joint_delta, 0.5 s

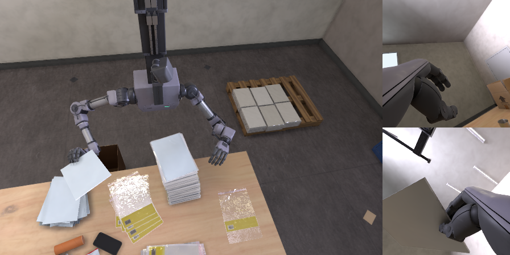R joints -32 67 112 71 83 -11, 421 -507 328, 92 6 38, -36 -16 92, 0, tips 15 39 124, 21 53 125, 5 53 125, -11 52 121, -28 49 109. L joints 29 35 123 63 -43 10, 589 242 437, 63 -63 -45, -49 12 -86, 40, tips 15 -19 124, 23 -74 126, 5 -75 125, -13 -75 122, -34 -75 109. Torso joints 349. Base. Camera 1175 -42 1608, -57 15 -81, 18 98 6

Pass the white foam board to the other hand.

R592501550449337657500t502519492i499487494m500496498r500497499l500500500 L500500500501501500501t500500500i500500500m500500500r500500500l500500500 B500500500
